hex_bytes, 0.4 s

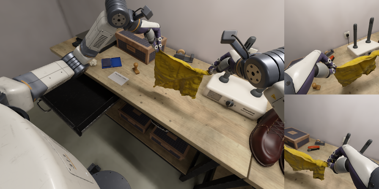R 267 305 373, -25 88 39, 60 -18 78, 0, tips 15 43 124, 23 53 125, 6 54 125, -10 43 56, -22 42 51. L 77 307 516, 40 91 -10, -60 18 -78, 0, tips 14 -40 125, 24 -48 125, 6 -49 126, -11 -43 56, -22 -42 51. Base. Camera 1510, 2 77 64, 100 -3 0

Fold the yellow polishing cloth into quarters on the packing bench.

80E8117E0814803803FFF8008008008008008008008008008008008008008008008027E87E47EC802815FFF800800800800800800800800800800800800800800800800800800
